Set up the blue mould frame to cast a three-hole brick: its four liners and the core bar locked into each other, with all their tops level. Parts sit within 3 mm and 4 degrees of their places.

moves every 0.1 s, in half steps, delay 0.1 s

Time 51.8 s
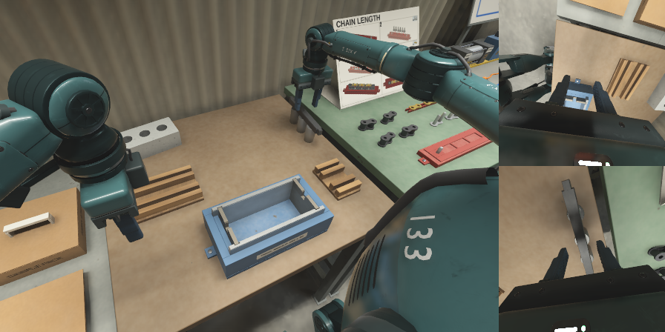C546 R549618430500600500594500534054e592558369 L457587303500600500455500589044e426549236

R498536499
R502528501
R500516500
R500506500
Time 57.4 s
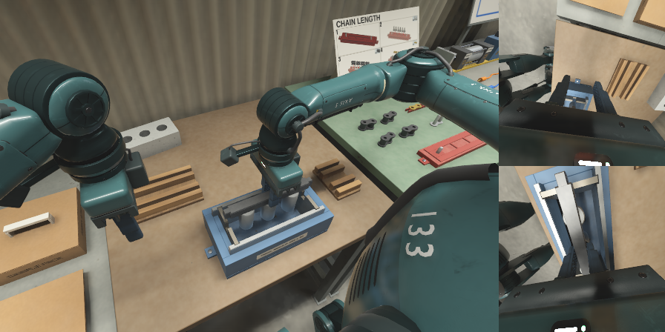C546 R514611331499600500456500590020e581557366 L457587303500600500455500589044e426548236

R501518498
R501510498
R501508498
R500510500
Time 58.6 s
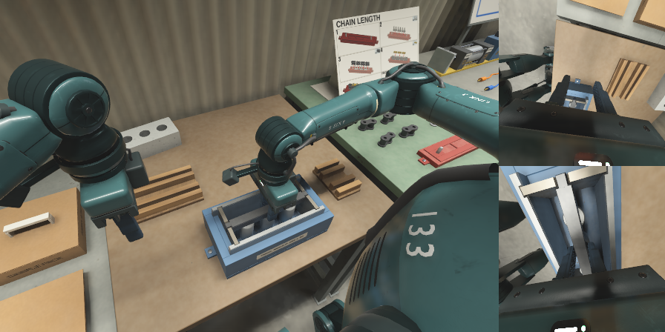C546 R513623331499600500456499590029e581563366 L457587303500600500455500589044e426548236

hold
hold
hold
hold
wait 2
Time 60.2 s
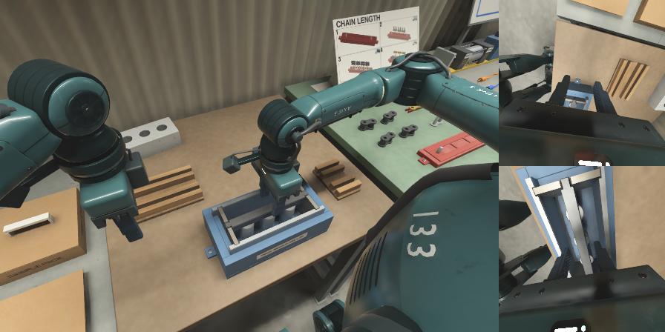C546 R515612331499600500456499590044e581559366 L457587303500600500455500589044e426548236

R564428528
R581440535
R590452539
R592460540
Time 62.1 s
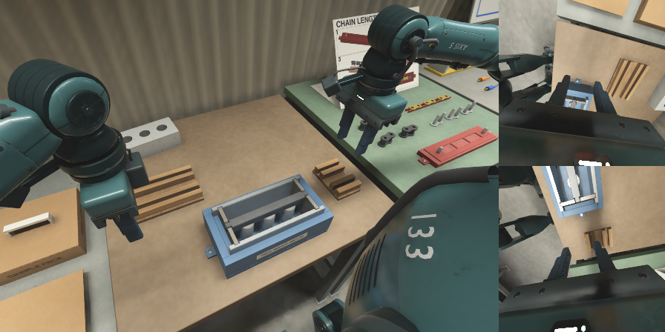C546 R555587349499600500456499590044e627547366 L457587303500600500455500589044e426548236

done
